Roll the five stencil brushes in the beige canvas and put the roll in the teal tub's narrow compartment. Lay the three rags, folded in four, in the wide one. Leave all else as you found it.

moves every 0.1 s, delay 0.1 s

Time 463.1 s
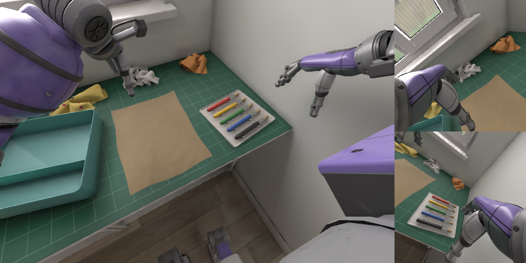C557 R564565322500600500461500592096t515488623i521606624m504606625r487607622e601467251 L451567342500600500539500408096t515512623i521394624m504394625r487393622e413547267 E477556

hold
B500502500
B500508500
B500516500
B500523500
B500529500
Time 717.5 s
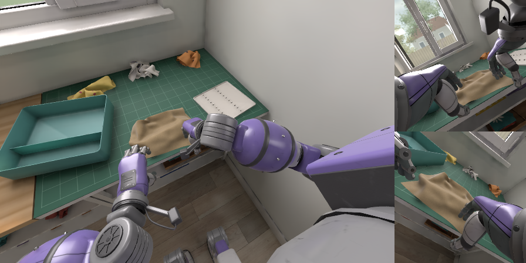C557 R494616313497600499457500590060t515509624i521584626m504585625r488585621e578588279 L464604290500587549533547418050t515486624i521421625m504421625r487420621e403585215 E477556

hold
hold
hold
R500502500
R500504500
R500508500
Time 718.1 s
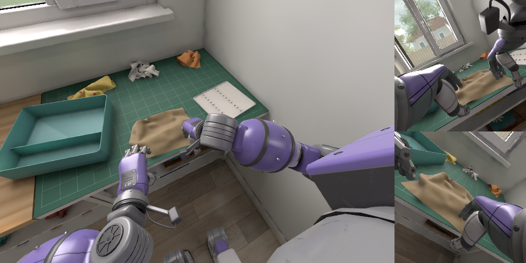C557 R494617313497600499457500590060t515509624i521584626m504585625r488585621e578588279 L464605290500587549533547418050t515486624i521421625m504421625r487420621e403585215 E477556

R500510501
R499511501e503499499
R500510500
R501506498
R503503495
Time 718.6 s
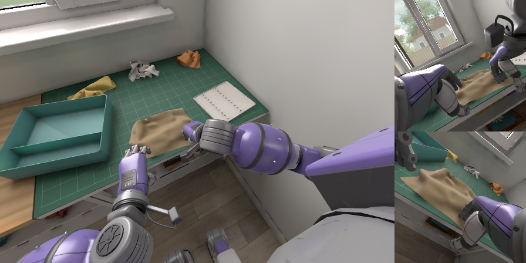C557 R494621314497600499457500590060t515509624i521584626m504585625r488585621e579588278 L464605290500587549533547418050t515486624i521421625m504421625r487420621e403585215 E477556

R504502493
R505502492
R505502492499500500500m501496500
R505502492m501495500
R505502492m500494501
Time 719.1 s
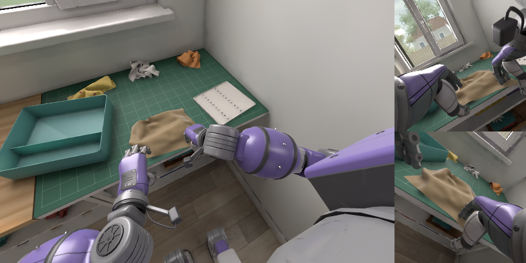C557 R496622311497600499457499590062t515509624i521584626m504588625r488585621e581588277 L464605290500587549533547418050t515486624i521421625m504421625r487420621e403585215 E477556

R504502492
R504502493m500493500
R503502494m500492500
Rm500492499
Rm500493499
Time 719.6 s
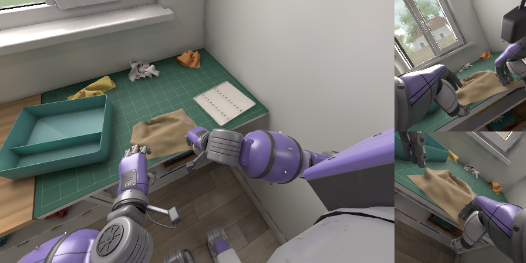C557 R497621308496600499457499590060t515509624i521584626m504585626r488585621e583587275 L464605290500587549533547418050t515486624i521421625m504421625r487420621e403585215 E477556

hold
R501502499
Rm500497500
hold
R501502499500500500500t500503500i500498500m500495500r500497500
R501502500502499501500t500508500i500492500r500495500
R502501501505499502500t500505500i500491500r500495500
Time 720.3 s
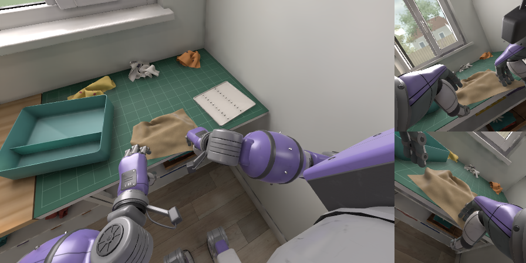C557 R497622308496600500457499590058t515510624i521584626m504582625r488584621e584587275 L464605290500587549533547418050t515486624i521421625m504421625r487420621e403585215 E477556

R503500502509499504500t500504500i500495500m500501500r500495500
R503500502512498507500t500504500i500497500r500495500
R502501502513497508500r500496500
R502502502514498508500t500501499i500497499m500498500r500494500
R502504502514499508500t501509499i499492499m500494500r500495500
